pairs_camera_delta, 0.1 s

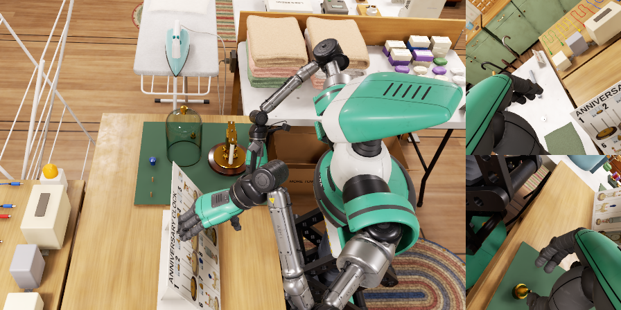R 95 77 1659, -8 68 73, 5 74 -68, 34, tips 15 22 124, 23 71 125, 6 71 125, -10 40 66, -21 39 60. L -48 157 1001, -8 67 73, 100 2 8, 96, tips 15 12 123, 21 -106 124, 4 -106 125, -13 -107 122, -28 -104 102. Base. Camera 1336, 7 -68 -73

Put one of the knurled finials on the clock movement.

R: position x=-1 y=+4 z=+10 rotation rx=+0.0 ry=+0.0 rz=+0.1 grip=-1 thumb thumb_x=+0 thumb_y=+0 thumb_z=+0 index index_x=+0 index_y=+0 index_z=+1 middle middle_x=+0 middle_y=+0 middle_z=+0 ring ring_x=+0 ring_y=+0 ring_z=+1 little little_x=+0 little_y=+1 little_z=+0 | L: position x=+0 y=+0 z=+0 | base forward=+0 left=+0 turn_left=+0.0
